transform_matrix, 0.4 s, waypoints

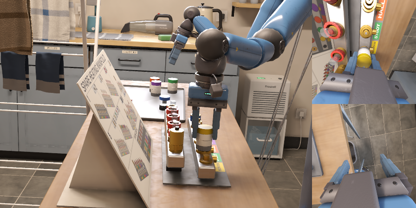R 518 -322 953, 34 0 -94, 0 -100 0, 94. L 456 728 956, 0 0 -100, -100 9 0, 39. Base. Camera 581 1864 1338, 0 -96 -27, -100 -1 5
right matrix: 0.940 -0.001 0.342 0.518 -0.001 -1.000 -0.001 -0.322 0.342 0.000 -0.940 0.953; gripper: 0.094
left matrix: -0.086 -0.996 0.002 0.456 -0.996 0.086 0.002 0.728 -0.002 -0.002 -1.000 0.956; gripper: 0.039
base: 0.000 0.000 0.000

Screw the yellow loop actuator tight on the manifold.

right matrix: 0.940 -0.001 0.342 0.518 -0.001 -1.000 0.000 -0.323 0.342 0.000 -0.940 0.953
left matrix: -0.083 -0.997 -0.007 0.457 -0.997 0.083 0.001 0.728 -0.001 0.007 -1.000 0.958; gripper: 0.054
